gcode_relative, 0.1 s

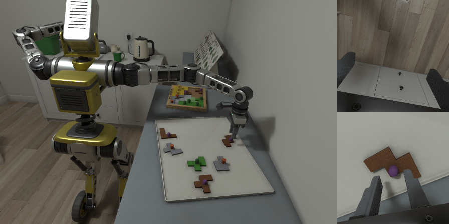R -58 -725 57, 0 0 -100, 100 0 0, 34. L 469 254 195, 0 0 -100, 0 100 0, 110. Base. Camera -833 -462 644, 84 5 -54, 9 -99 4

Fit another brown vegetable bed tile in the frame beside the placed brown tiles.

T1 G91 G1 X0.1 Y0.0 Z-5.0 A0.0 B0.0 C0.5 S34.5
